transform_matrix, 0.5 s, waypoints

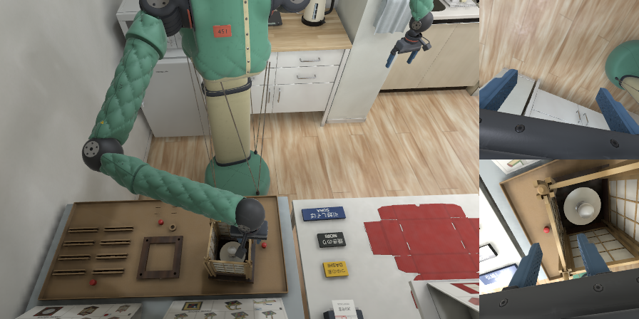R 813 -116 271, 0 0 -100, -31 -95 0, 50. L 149 848 316, 0 0 -100, 0 -100 0, 110. Base. Camera 1086 -187 1146, -56 11 -82, 24 97 -3
right matrix: 0.950 -0.313 0.003 0.813 -0.313 -0.950 -0.002 -0.116 0.003 0.001 -1.000 0.271; gripper: 0.050
left matrix: 1.000 -0.001 -0.003 0.149 -0.001 -1.000 -0.002 0.848 -0.003 0.002 -1.000 0.316; gripper: 0.110
base: 0.000 0.000 0.000

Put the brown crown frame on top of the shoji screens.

right matrix: 0.960 -0.280 0.006 0.755 -0.280 -0.960 -0.003 -0.307 0.007 0.001 -1.000 0.286
left matrix: 1.000 -0.001 -0.002 0.149 -0.001 -1.000 -0.002 0.847 -0.002 0.002 -1.000 0.317
